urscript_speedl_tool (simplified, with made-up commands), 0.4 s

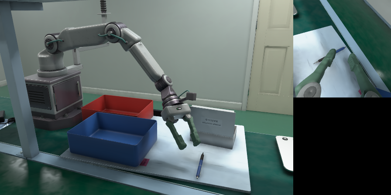R 118 371 640, 31 66 -69, -89 -6 -45, 36. Camera 456, -1 33 94, 100 3 0

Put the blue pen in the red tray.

speedl(in_tool([-0.022, -0.041, 0.076, 0.01, 0.14, 0.12]), a=5)
rq_move(163)
